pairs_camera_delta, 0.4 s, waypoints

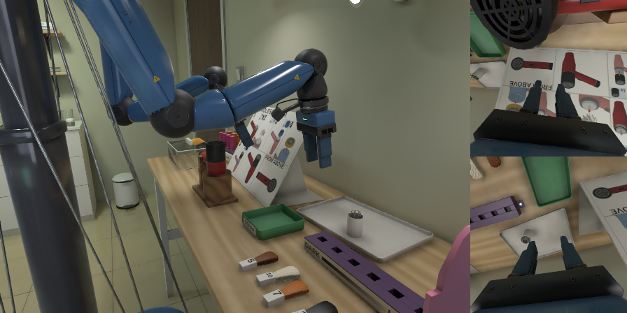R 206 7 722, 17 93 31, -31 -25 92, 47. L 40 -47 951, 45 86 22, -13 -19 97, 30. Base. Camera 377, -3 -96 -26

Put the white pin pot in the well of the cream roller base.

R: position x=+76 y=+99 z=-44 rotation rx=-4.4 ry=-11.0 rz=+5.3 | L: position x=+0 y=+0 z=+0 | base forward=+0 left=+0 turn_left=+0.0
